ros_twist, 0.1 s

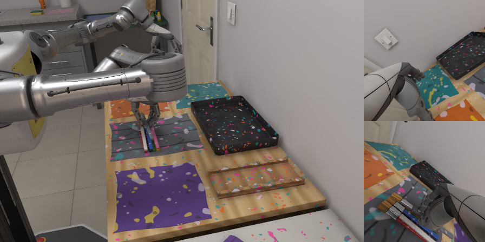R 451 73 870, 0 0 -100, 100 7 0, 8, tips 16 36 134, 26 60 135, 7 61 135, -12 61 132. L 578 348 1007, 0 0 -100, -100 0 0, 104, tips 9 10 133, 25 -112 135, 7 -113 135, -11 -113 131. Base. Camera 375 -924 1427, 18 85 -49, 97 -22 -4

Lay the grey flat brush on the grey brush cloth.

right_twist: {linear: {x: -0.005, y: 0.017, z: -0.038}, angular: {x: 0.00, y: 0.00, z: 0.00}}
right_gripper: {position: 0.000}
right_thumb: {thumb_x: 0.000, thumb_y: 0.000, thumb_z: 0.000}
right_index: {index_x: 0.000, index_y: 0.000, index_z: 0.000}
right_middle: {middle_x: 0.000, middle_y: 0.000, middle_z: 0.000}
right_ring: {ring_x: 0.000, ring_y: 0.000, ring_z: 0.000}
left_twist: {linear: {x: 0.000, y: 0.000, z: 0.000}, angular: {x: 0.00, y: 0.00, z: 0.00}}
left_gripper: {position: 0.104}
left_thumb: {thumb_x: 0.000, thumb_y: 0.000, thumb_z: 0.000}
left_index: {index_x: 0.000, index_y: 0.000, index_z: 0.000}
left_middle: {middle_x: 0.000, middle_y: 0.000, middle_z: 0.000}
left_ring: {ring_x: 0.000, ring_y: 0.000, ring_z: 0.000}
cmd_vel: {linear: {x: 0.000, y: 0.000}, angular: {z: 0.00}}
